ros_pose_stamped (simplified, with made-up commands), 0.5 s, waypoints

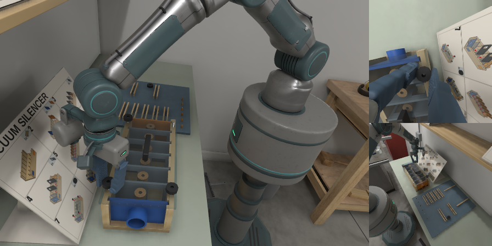R 535 435 127, 0 1 -100, 94 -33 0, 29. Base. Camera 353 820 621, 2 -81 -58, -98 -12 14
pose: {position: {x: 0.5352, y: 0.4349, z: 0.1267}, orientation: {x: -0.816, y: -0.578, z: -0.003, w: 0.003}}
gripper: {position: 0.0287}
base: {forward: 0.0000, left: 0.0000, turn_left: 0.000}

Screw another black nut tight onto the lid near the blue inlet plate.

pose: {position: {x: 0.5330, y: 0.4315, z: 0.1280}, orientation: {x: -0.882, y: -0.472, z: -0.002, w: 0.001}}
gripper: {position: 0.0437}
base: {forward: 0.0001, left: 0.0001, turn_left: 0.000}
